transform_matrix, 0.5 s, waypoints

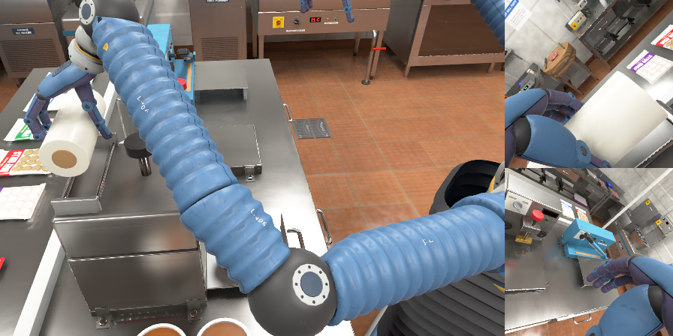R 633 25 1284, 0 0 -100, 100 0 0, 116, tips 15 -27 139, 23 111 142, 6 111 142, -11 111 137. L 737 706 1216, 0 0 -100, -71 -71 0, 80, tips 15 1 146, 23 -94 142, 6 -94 142, -10 -95 138. Camera 94 990 1637, 49 -60 -63, -77 -63 0
right matrix: 0.001 1.000 -0.002 0.633 1.000 -0.001 -0.002 0.025 -0.002 -0.002 -1.000 1.284; gripper: 0.116; thumb: 0.015 -0.027 0.139; index: 0.023 0.111 0.142; middle: 0.006 0.111 0.142; ring: -0.011 0.111 0.137
left matrix: 0.709 -0.706 -0.003 0.737 -0.706 -0.709 0.002 0.706 -0.003 0.001 -1.000 1.216; gripper: 0.080; thumb: 0.015 0.001 0.146; index: 0.023 -0.094 0.142; middle: 0.006 -0.094 0.142; ring: -0.010 -0.095 0.138

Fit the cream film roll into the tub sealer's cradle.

right matrix: 0.000 1.000 -0.002 0.633 1.000 0.000 -0.001 0.026 -0.001 -0.002 -1.000 1.284
left matrix: 0.708 -0.706 -0.001 0.734 -0.706 -0.708 0.003 0.710 -0.003 -0.001 -1.000 1.176; gripper: 0.064; thumb: 0.017 -0.040 0.147; index: 0.021 -0.063 0.138; middle: 0.006 -0.077 0.140; ring: -0.011 -0.085 0.137
